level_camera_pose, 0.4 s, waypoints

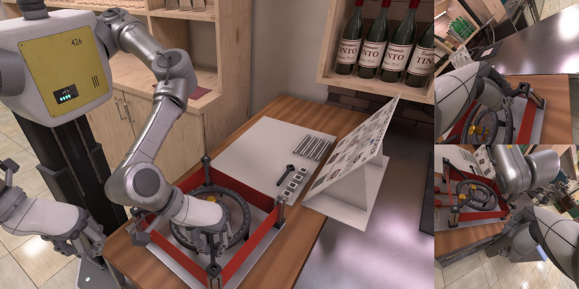R -291 456 311, 0 100 0, 100 0 3, 32, tips 15 27 134, 26 76 135, 7 75 135, -11 43 71. L -35 523 346, 7 100 2, -99 7 -8, 5, tips 17 -38 134, 26 -60 135, 8 -60 135, -11 -47 60. Base. Camera 676, -3 58 82, 100 5 0
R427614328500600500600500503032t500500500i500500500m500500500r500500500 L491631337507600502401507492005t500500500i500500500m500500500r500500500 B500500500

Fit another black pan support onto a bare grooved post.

R427614328500600500600500503033t500499500i500501500m500501500 L491633337507600502401507492000t497486496i498506497m499506496
